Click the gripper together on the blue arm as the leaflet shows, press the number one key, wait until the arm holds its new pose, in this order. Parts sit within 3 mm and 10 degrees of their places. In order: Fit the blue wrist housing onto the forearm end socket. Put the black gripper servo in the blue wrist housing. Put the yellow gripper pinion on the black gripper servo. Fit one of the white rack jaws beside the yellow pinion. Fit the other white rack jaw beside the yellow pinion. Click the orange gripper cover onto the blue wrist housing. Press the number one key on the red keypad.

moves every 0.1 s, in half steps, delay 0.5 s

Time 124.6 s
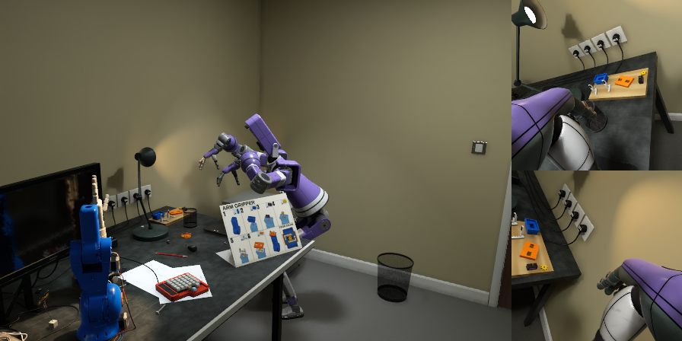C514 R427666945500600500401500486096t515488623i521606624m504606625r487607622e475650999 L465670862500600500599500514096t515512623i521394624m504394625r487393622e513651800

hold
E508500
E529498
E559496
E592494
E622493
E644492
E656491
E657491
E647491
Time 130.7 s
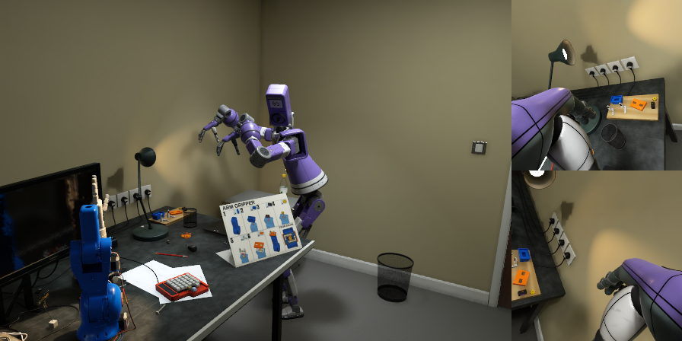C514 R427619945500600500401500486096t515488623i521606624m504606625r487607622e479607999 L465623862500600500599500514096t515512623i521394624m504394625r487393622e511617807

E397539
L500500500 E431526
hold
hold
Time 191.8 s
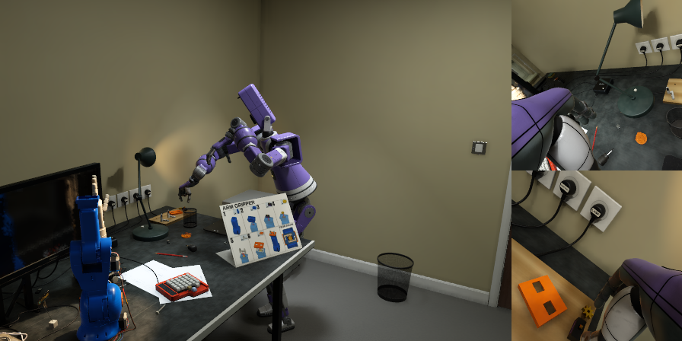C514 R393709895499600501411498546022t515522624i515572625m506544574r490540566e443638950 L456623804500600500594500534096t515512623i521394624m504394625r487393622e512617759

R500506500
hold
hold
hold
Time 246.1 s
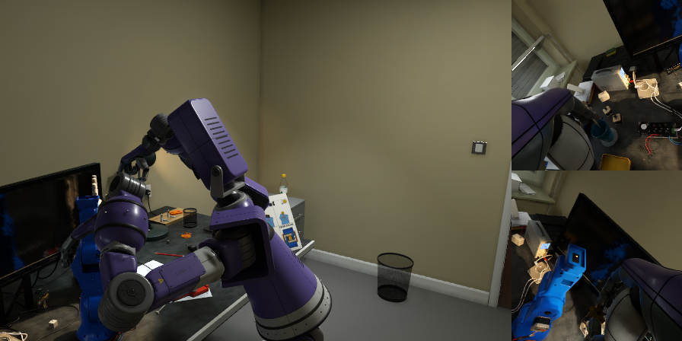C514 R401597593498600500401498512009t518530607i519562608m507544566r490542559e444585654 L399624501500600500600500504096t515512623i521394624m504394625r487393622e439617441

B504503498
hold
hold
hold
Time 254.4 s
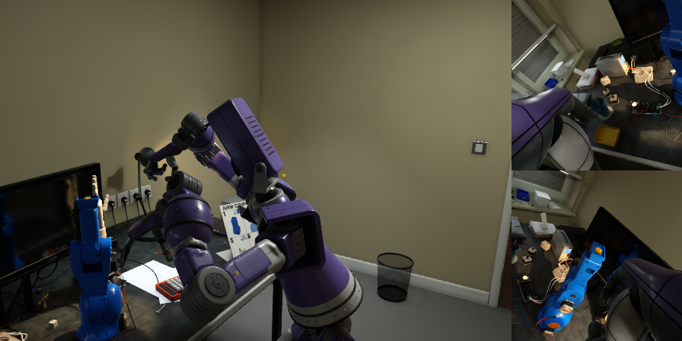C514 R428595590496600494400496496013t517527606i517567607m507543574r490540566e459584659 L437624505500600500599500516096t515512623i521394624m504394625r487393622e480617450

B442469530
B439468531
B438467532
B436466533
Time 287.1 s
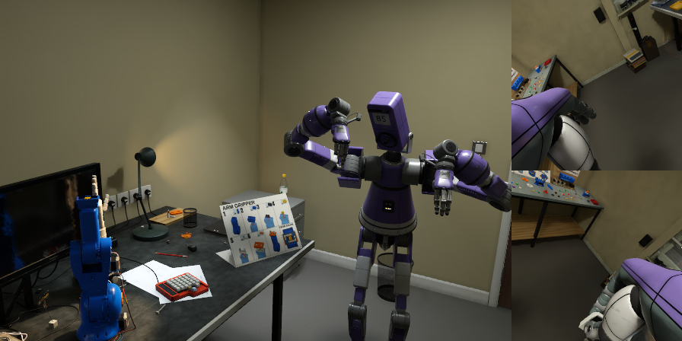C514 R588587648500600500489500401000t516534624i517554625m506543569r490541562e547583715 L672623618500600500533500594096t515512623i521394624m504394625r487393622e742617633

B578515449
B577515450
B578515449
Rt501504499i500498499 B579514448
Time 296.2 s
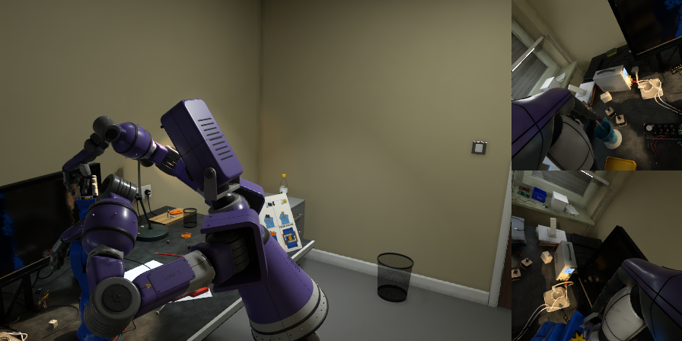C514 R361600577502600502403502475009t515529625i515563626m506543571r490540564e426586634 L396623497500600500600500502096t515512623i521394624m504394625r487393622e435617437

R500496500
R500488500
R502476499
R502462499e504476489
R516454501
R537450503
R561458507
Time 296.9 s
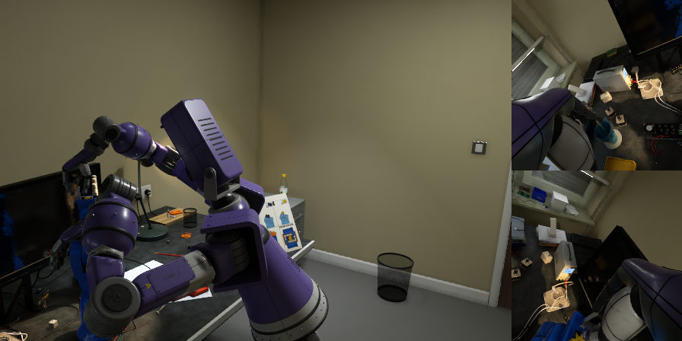C514 R361600577502600502403502475011t515529625i515565626m506543574r490540566e426586634 L396623497500600500600500502096t515512623i521394624m504394625r487393622e435617437

R579470510
R586484511
R578490508e532496531
R564492506e529494524
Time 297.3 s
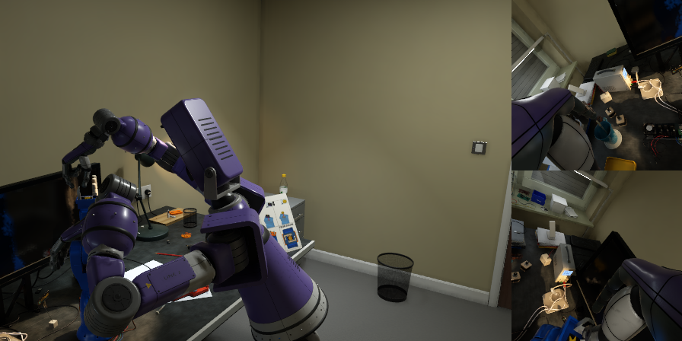C514 R363592577502600502403502475011t515529625i515565626m506543574r490540566e427582632 L396623497500600500600500502096t515512623i521394624m504394625r487393622e435617437

R551494505e522496519
R532496503
R514498502
hold
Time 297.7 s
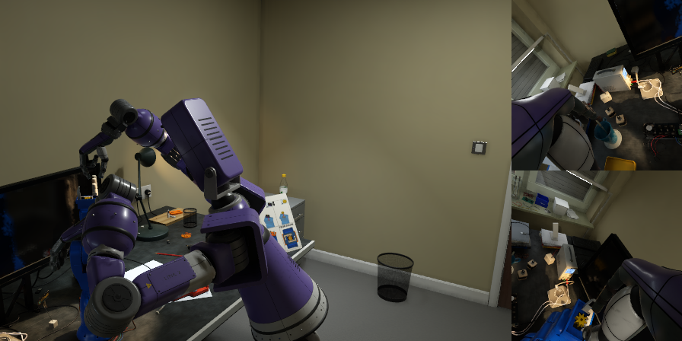C514 R377586579501600502403502475011t515529625i515565626m506543574r490540566e432580637 L396623497500600500600500502096t515512623i521394624m504394625r487393622e435617437

hold
hold
hold
B497500502
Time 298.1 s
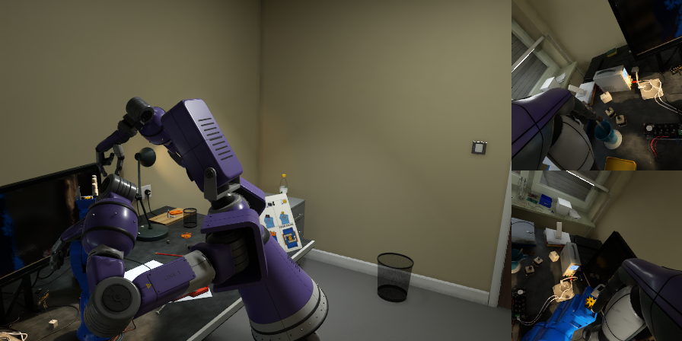C514 R388584580501600502403502475011t515529625i515565626m506543574r490540566e437579642 L396623497500600500600500502096t515512623i521394624m504394625r487393622e435617437

B494499504
B490498507
B486497510
B482496512
B479496514
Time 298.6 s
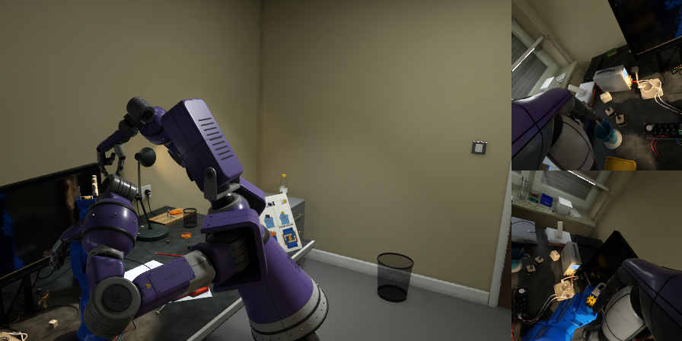C514 R389584581502600502403502475011t515529625i515565626m506543574r490540566e437579642 L396623497500600500600500502096t515512623i521394624m504394625r487393622e435617437

B476496517
B472495520
B470494521
B467493523
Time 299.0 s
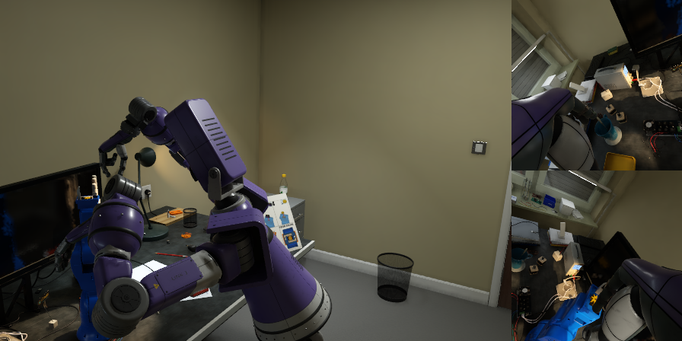C514 R391585579502600502404503473011t515529625i515565626m506543574r490540566e439579641 L400624496500600500600500504096t515512623i521394624m504394625r487393622e440617436

B463492526
B459491528
B456491531
B453490533
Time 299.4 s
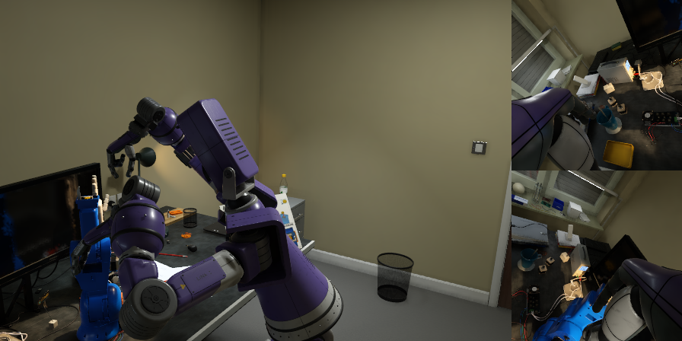C514 R400585576502600502405503468011t515529625i515565626m506543574r490540566e444579640 L412624493500600500600500509096t515512623i521394624m504394625r487393622e455617435

B451490534
B448489536
B445488538
B444487540
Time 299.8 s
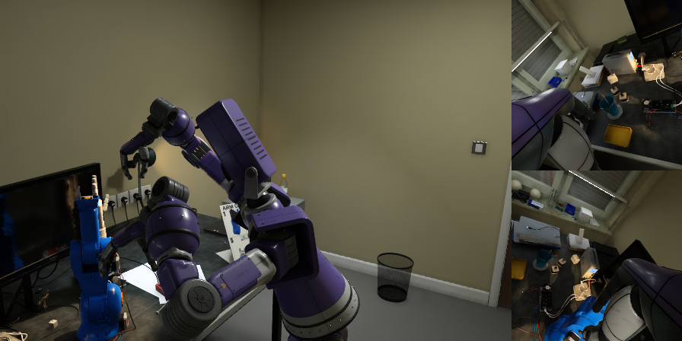C514 R412585572502600502408503462011t515529625i515565626m506543574r490540566e452579639 L430624490500600500599500516096t515512623i521394624m504394625r487393622e478617436

B441487542
B439487543
R500500500 B437486544
B435485545
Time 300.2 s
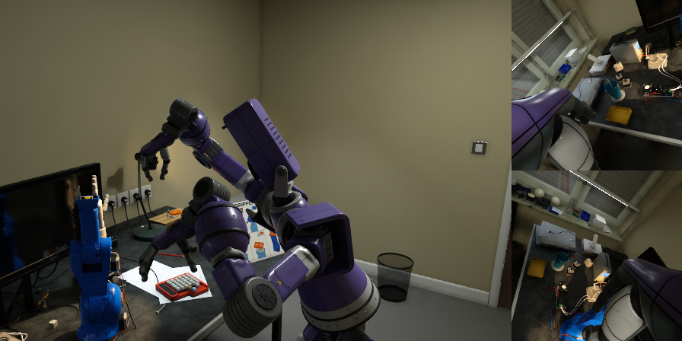C514 R430585568502600503412503453011t515529625i515565626m506543574r490540566e462579639 L456624488500600500597500526096t515512623i521394624m504394625r487393622e509617439

B432485547
B430484549
B429484550
B427483551
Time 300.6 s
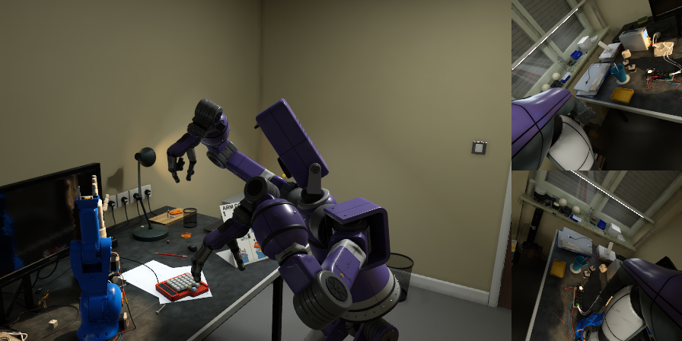C514 R451585566501600503418503443011t515529625i515565626m506543574r490540566e475579640 L487624490500600500593500537096t515512623i521394624m504394625r487393622e545617447

B426483552
B426483552
B424482554
B424482553
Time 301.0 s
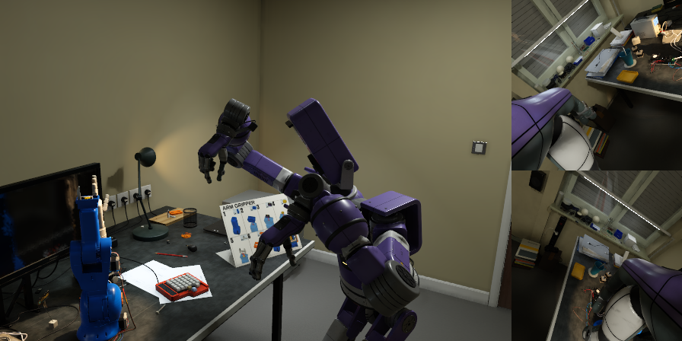C514 R476584567501600503427502432011t515529625i515565626m506543574r490540566e490579643 L522623496500600500587500549096t515512623i521394624m504394625r487393622e585617462

B422482554
B422482555
B421482556
B421482556
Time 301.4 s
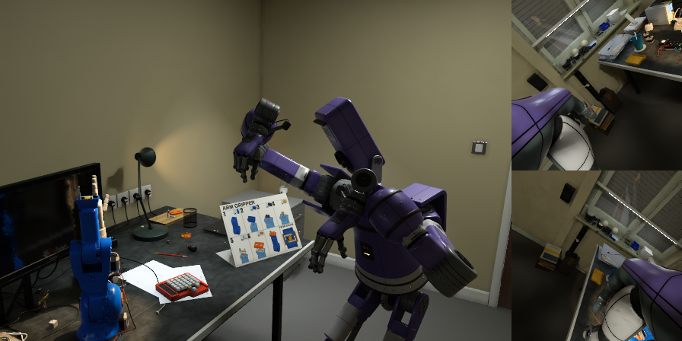C514 R503584571500600503438503422011t515529625i515565626m506543574r490540566e505579649 L559624508500600500579500562096t515512623i521394624m504394625r487393622e626617483

B421482555
B421481556
B422481555
B423482554
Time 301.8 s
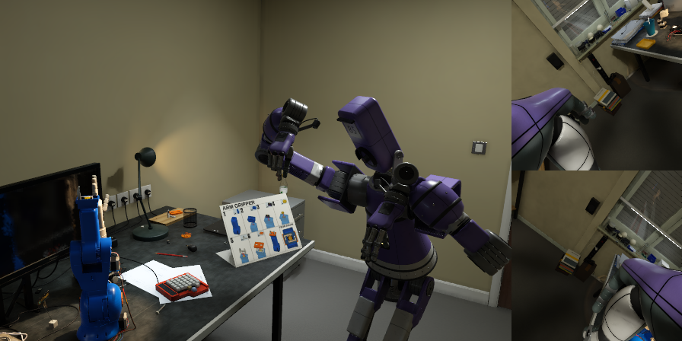C514 R530584580500600503450503413011t515529625i515565626m506543574r490540566e520579657 L595624526500600500568500573096t515512623i521394624m504394625r487393622e665617512

B423482554
B423482554
B423482554
B427484551
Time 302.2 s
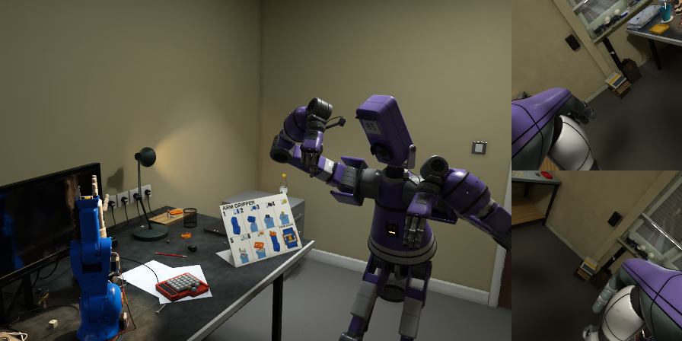C514 R556584593499600503465503406011t515529625i515565626m506543574r490540566e534579668 L629624551500600500555500583096t515512623i521394624m504394625r487393622e700617548

B427484552
B429484550
B430484549
B432484547
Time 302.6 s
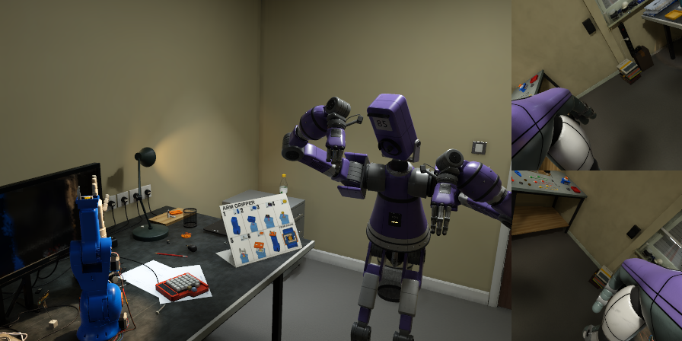C514 R579585610499600503480503402011t515529625i515565626m506543574r490540566e545579680 L657624579500600500542500591096t515512623i521394624m504394625r487393622e728617589

B432484548
B434485547
B437486544
B439487542
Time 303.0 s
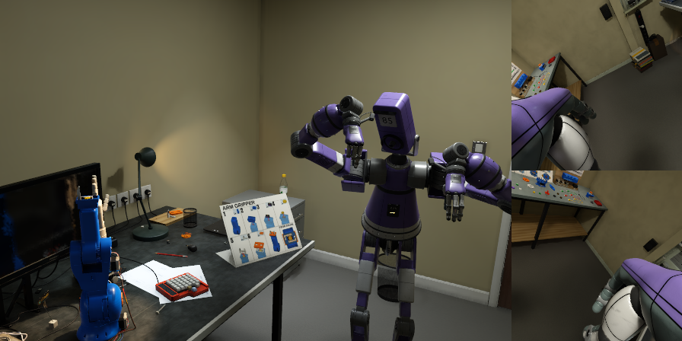C514 R598585629499600503495503400011t515529625i515565626m506543574r490540566e554579694 L680624611500600500528500596096t515512623i521394624m504394625r487393622e749617631

B441487541
B444488540
B445488538
B448489536
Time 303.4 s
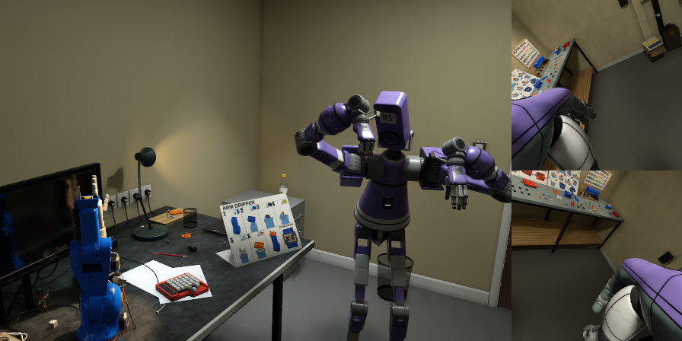C514 R613584650498600502509502400011t515529625i515565626m506543574r490540566e561579707 L697623643500600500514500599096t515512623i521394624m504394625r487393622e762617671

B451490534
B455491532
B458491530
B461492527
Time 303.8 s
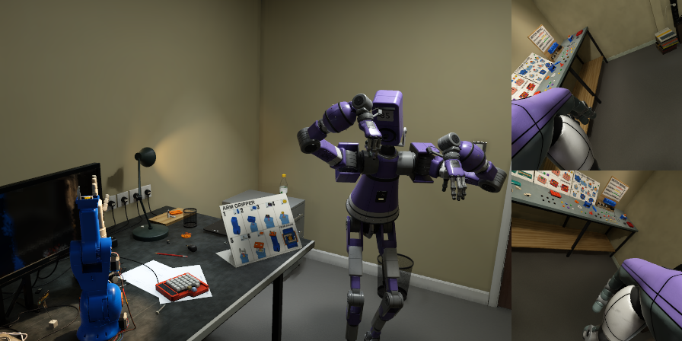C514 R623584669498600502521502402011t515529625i515565626m506543574r490540566e565579720 L707623672500600500502500600096t515512623i521394624m504394625r487393622e769617708

B464493525
B466493524
B469494522
B473494519
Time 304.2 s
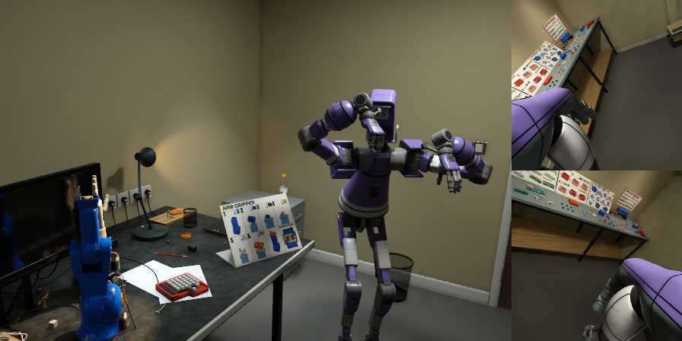C514 R631584686498600502530502405011t515529625i515565626m506543574r490540566e567579730 L714623697500600500492500600096t515512623i521394624m504394625r487393622e772617739

B476495516
B480496514
B483497512
B487498509
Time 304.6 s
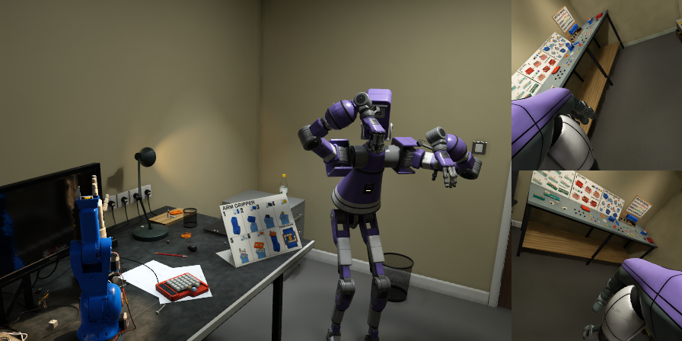C514 R635584698498600502537502407011t515529625i515565626m506543574r490540566e568579738 L717623716500600500485500599096t515512623i521394624m504394625r487393622e772617762

B491499506
B494499504
hold
B496497495
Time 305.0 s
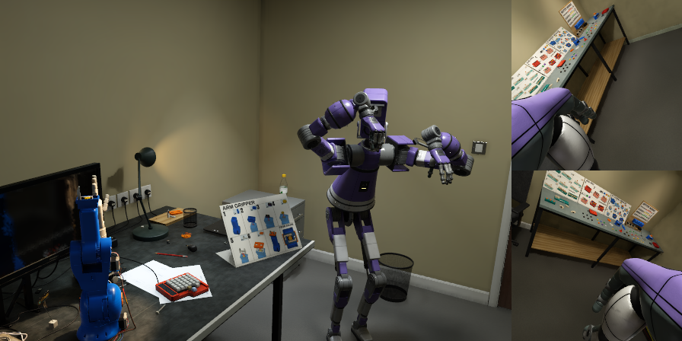C514 R637584707498600501542502409011t515529625i515565626m506543574r490540566e568579744 L718623729500600500480500598096t515512623i521394624m504394625r487393622e770617778

B491493486
B484488475
B477483464
B470479454
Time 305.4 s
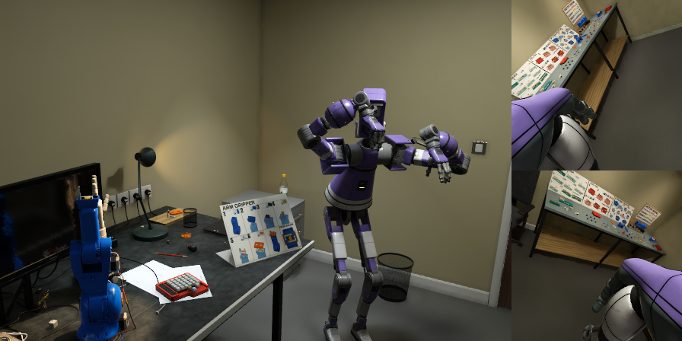C514 R638584711498600501544502410011t515529625i515565626m506543574r490540566e568579746 L718623734500600500478500598096t515512623i521394624m504394625r487393622e770617784

B464475445
B460473439
B455470432
B452468426
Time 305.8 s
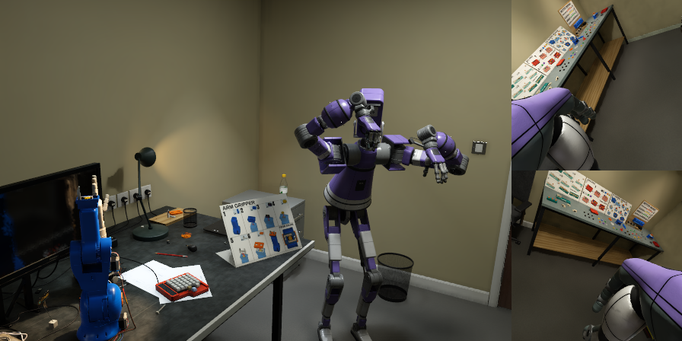C514 R631585714497600502540503409011t515529625i515565626m506543574r490540566e562579752 L712624734500600500481500598096t515512623i521394624m504394625r487393622e765617783

B450467423
B447465420
B446465419
B448466421
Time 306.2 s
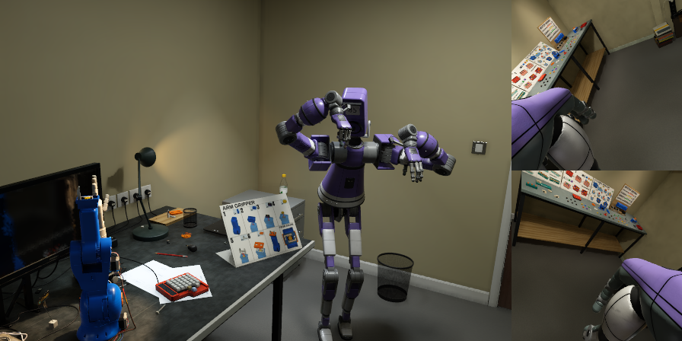C514 R601585730498600502526502404011t515529625i515565626m506543574r490540566e539579778 L685624738500600500496500600096t515512623i521394624m504394625r487393622e744617778

B448466420
B452468426
B455469431
B458472436
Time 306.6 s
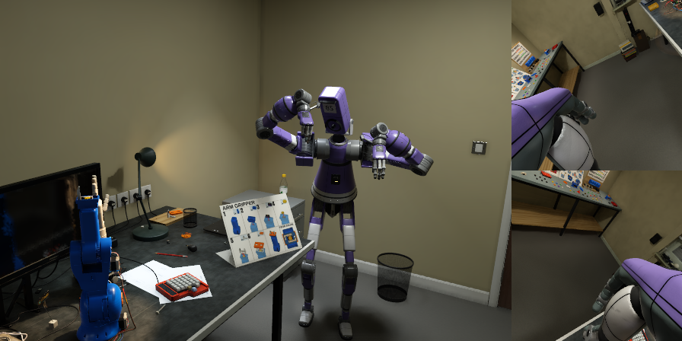C514 R563585762498600502504503400011t515529625i515565626m506543574r490540566e513579823 L646624751500600500519500598096t515512623i521394624m504394625r487393622e713617777

B464475444
B469478451
B475482461
B482487471
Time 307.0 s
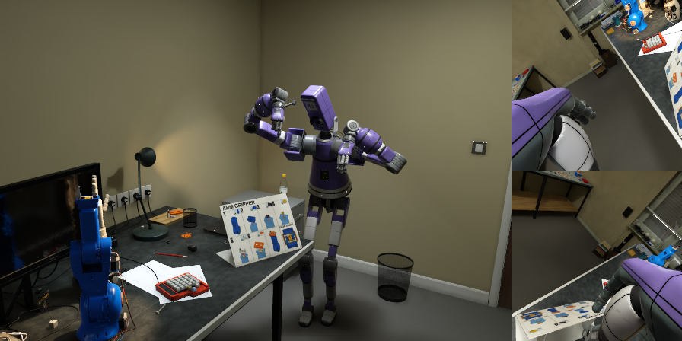C514 R532584803499600502482502402011t515529625i515565626m506543574r490540566e498579872 L611623774500600500540500592096t515512623i521394624m504394625r487393622e682617783

B488492481
B496496492
B504497496
B514494493
